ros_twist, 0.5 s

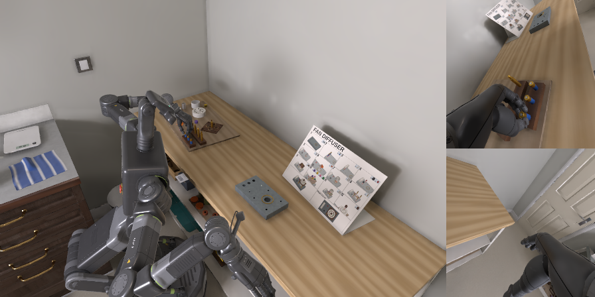R 298 -603 183, 0 0 -100, 70 -72 0, 96, tips 15 -12 123, 21 106 124, 4 106 125, -13 107 122, -28 104 102. L 286 461 57, 0 0 -100, -84 54 0, 8, tips 15 -33 125, 24 -56 126, 6 -57 126, -10 -40 67, -21 -39 60. Base. Camera 90 -1040 1033, 22 78 -59, 96 -28 -1

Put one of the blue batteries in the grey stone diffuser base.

right_twist: {linear: {x: 0.000, y: 0.000, z: 0.000}, angular: {x: 0.00, y: 0.00, z: 0.00}}
right_gripper: {position: 0.096}
right_thumb: {thumb_x: 0.000, thumb_y: 0.000, thumb_z: 0.000}
right_index: {index_x: 0.000, index_y: 0.000, index_z: 0.000}
right_middle: {middle_x: 0.000, middle_y: 0.000, middle_z: 0.000}
right_ring: {ring_x: 0.000, ring_y: 0.000, ring_z: 0.000}
right_little: {little_x: 0.000, little_y: 0.000, little_z: 0.000}
left_twist: {linear: {x: 0.000, y: 0.000, z: 0.022}, angular: {x: 0.00, y: 0.00, z: 0.00}}
left_gripper: {position: 0.000}
left_thumb: {thumb_x: 0.002, thumb_y: -0.020, thumb_z: -0.007}
left_index: {index_x: -0.001, index_y: 0.004, index_z: -0.003}
left_middle: {middle_x: 0.000, middle_y: 0.003, middle_z: -0.005}
left_ring: {ring_x: 0.000, ring_y: 0.001, ring_z: -0.008}
left_little: {little_x: 0.003, little_y: 0.000, little_z: -0.005}
cmd_vel: {linear: {x: 0.000, y: 0.000}, angular: {z: 0.000}}
